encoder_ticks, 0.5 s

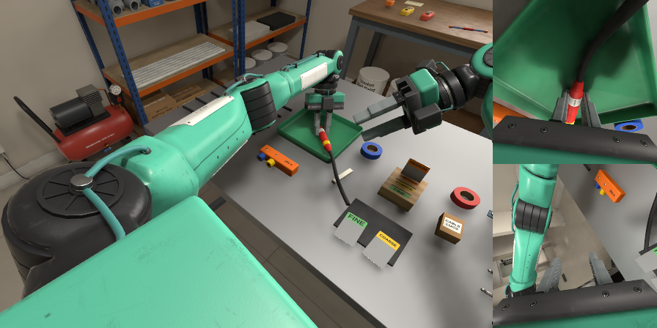R joints 73 -11 -51 55 106 -99 13, 547 226 1117, -63 54 -56, 49 -28 -83, 46. L joints 72 28 -58 23 80 -102 44, 731 420 881, -26 -33 -91, 78 -63 1, 20. Torso joints 660. Camera 109 63 1450, 44 52 -73, 76 -65 0
2875,1920,1464,2673,3259,922,2192,46,2869,2363,1393,2311,2954,886,2551,20,660

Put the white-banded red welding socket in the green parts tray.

2875,1920,1464,2673,3259,922,2192,46,2866,2367,1393,2324,2953,889,2558,43,660
